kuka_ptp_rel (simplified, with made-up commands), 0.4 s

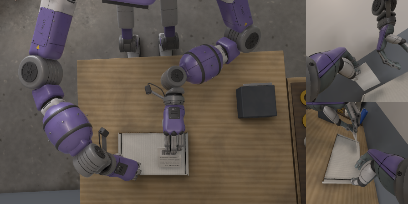R joints 98 27 -62 67 81 -75 -29, 618 -95 935, -6 -13 -99, 44 88 -14, 36, tips 15 21 124, 21 72 125, 4 72 125, -13 73 122. L joints 56 28 -55 116 -45 -61 74, 584 50 988, 85 -3 -53, -53 2 -85, 0, tips 16 -44 122, 21 -52 125, 5 -54 124, -12 -44 120. Torso joints 421. Base. Camera 545 5 2057, -10 0 -99, 5 100 -1

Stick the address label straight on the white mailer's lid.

R: PTP_REL {A1 -0.02, A2 -0.02, A3 -0.03, A4 0.03, A5 -0.03, A6 0.02, A7 0.05}
L: PTP_REL {A1 3.07, A2 -7.34, A3 -2.37, A4 -6.63, A5 -1.81, A6 -0.77, A7 -0.50}
L: SET_ring({ring_x 0.0, ring_y -3.4, ring_z 1.1})
